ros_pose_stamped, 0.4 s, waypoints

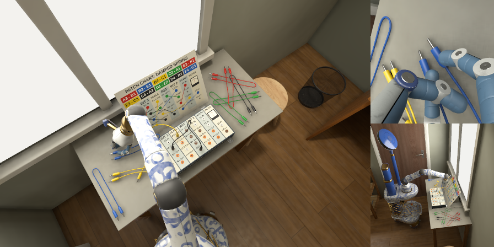R 645 1 37, 2 57 -82, -2 -82 -57, 26, tips 0 28 102, 15 9 146, -15 9 147. Base. Camera 264 -94 995, 30 -22 -93, -58 -82 1
pose: {position: {x: 0.6455, y: 0.0007, z: 0.0371}, orientation: {x: -0.953, y: 0.015, z: -0.005, w: 0.301}}
gripper: {position: 0.0261}
thumb: {thumb_x: 0.0000, thumb_y: 0.0283, thumb_z: 0.1023}
index: {index_x: 0.0149, index_y: 0.0090, index_z: 0.1464}
middle: {middle_x: -0.0152, middle_y: 0.0087, middle_z: 0.1465}
base: {forward: 0.0000, left: 0.0000, turn_left: 0.000}

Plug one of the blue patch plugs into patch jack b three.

pose: {position: {x: 0.6457, y: 0.0090, z: 0.0119}, orientation: {x: -0.954, y: -0.011, z: 0.003, w: 0.301}}
gripper: {position: 0.0264}
thumb: {thumb_x: 0.0000, thumb_y: 0.0282, thumb_z: 0.1010}
index: {index_x: 0.0149, index_y: 0.0090, index_z: 0.1460}
middle: {middle_x: -0.0154, middle_y: 0.0094, middle_z: 0.1460}
base: {forward: -0.0003, left: 0.0000, turn_left: 0.001}
